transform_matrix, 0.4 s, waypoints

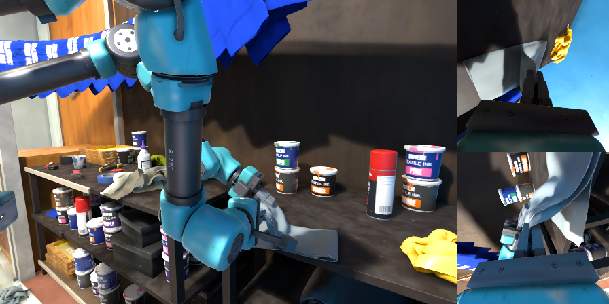R 699 -57 773, 76 63 -17, -13 -11 -99, 3. L 770 2 771, 56 -63 -54, 37 -40 84, 3. Camera 437 -517 999, 38 91 -14, 92 -39 -2
right matrix: 0.635 -0.129 0.762 0.699 -0.772 -0.105 0.626 -0.057 -0.001 -0.986 -0.166 0.773; gripper: 0.003
left matrix: 0.741 0.370 0.561 0.770 0.672 -0.395 -0.626 0.002 -0.010 0.841 -0.541 0.771; gripper: 0.003

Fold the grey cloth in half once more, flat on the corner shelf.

right matrix: 0.635 -0.129 0.761 0.683 -0.772 -0.105 0.627 -0.039 -0.001 -0.986 -0.166 0.741; gripper: 0.000
left matrix: 0.740 0.421 0.524 0.755 0.672 -0.446 -0.591 0.019 -0.015 0.789 -0.614 0.740; gripper: 0.000
